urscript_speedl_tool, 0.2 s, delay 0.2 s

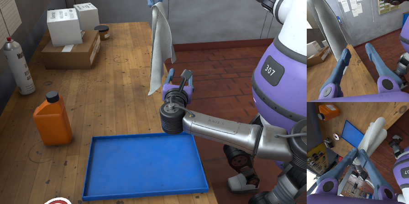R 3 232 847, -17 88 -44, 89 33 31, 2. L 90 423 712, 18 -5 98, 98 2 -18, 42. Camera 645, 0 60 80, 100 0 0

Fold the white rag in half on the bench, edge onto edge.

speedl(in_tool([0.000, 0.000, 0.000, 0.00, 0.00, 0.00]), a=5) # right
rq_move(250) # right
speedl(in_tool([-0.005, -0.027, 0.026, 0.10, 0.15, 0.00]), a=5) # left
rq_move(149) # left
